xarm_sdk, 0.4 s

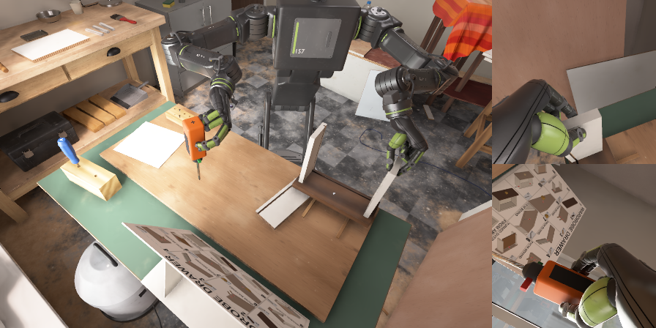R 632 -361 1143, 64 -72 -28, 74 67 -5, 36, tips 14 21 124, 22 73 125, 6 72 125, -10 43 56, -22 42 51. L 640 156 1066, 36 -24 -90, -56 -83 0, 1, tips 16 -35 124, 16 -58 126, 7 -45 63, -10 -43 56, -22 -42 51. Base. Camera 1116 -229 1594, -67 -1 -74, -3 100 1
right.set_servo_cartesian([632.3, -361.0, 1143.3, -169.9, 73.5, 142.2])
right.set_gripper_position(320)
right.move_thumb(14.0, 21.4, 124.0)
right.move_index(22.2, 73.0, 125.4)
right.move_middle(5.6, 72.1, 125.4)
right.move_ring(-10.2, 42.9, 56.0)
right.move_little(-21.9, 41.7, 50.7)
left.set_servo_cartesian([640.4, 156.5, 1065.7, -180.0, -25.6, -34.1])
left.set_gripper_position(12)
left.move_thumb(16.1, -35.3, 123.6)
left.move_index(15.8, -57.9, 125.7)
left.move_middle(6.7, -45.3, 62.8)
left.move_ring(-10.2, -43.0, 56.1)
left.move_little(-22.0, -41.9, 50.7)
base.move(0.0, 0.0, 0.0)

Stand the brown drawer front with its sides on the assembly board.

right.set_servo_cartesian([627.9, -458.8, 1145.4, -168.8, 72.9, 136.5])
right.set_gripper_position(184)
right.move_thumb(18.1, 67.0, 103.1)
right.move_index(20.7, 47.5, 117.2)
right.move_middle(5.2, 49.8, 116.4)
right.move_ring(-10.5, 42.3, 55.6)
right.move_little(-21.4, 41.7, 50.6)
left.set_servo_cartesian([640.0, 156.1, 1065.6, -180.2, -25.6, -34.1])
left.set_gripper_position(0)
left.move_thumb(22.6, -74.2, 101.6)
left.move_index(25.8, -15.8, 98.7)
left.move_middle(6.6, -44.5, 63.5)
left.move_ring(-10.6, -42.4, 56.0)
left.move_little(-21.5, -41.4, 51.0)
base.move(0.1, -0.2, 0.0)
